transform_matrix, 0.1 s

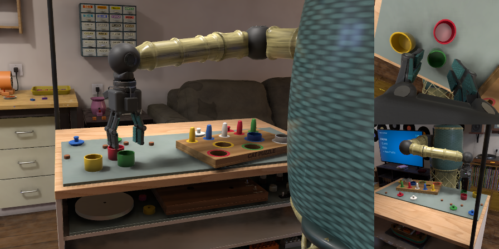R 651 190 84, -1 0 -100, -6 -100 0, 66. Camera -240 675 380, 76 -61 -24, -62 -79 2
matrix: 0.998 -0.062 -0.007 0.651 -0.062 -0.998 0.000 0.190 -0.007 0.000 -1.000 0.084; gripper: 0.066

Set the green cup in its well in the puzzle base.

matrix: 0.998 -0.062 -0.001 0.652 -0.062 -0.998 0.006 0.191 -0.001 -0.006 -1.000 0.082
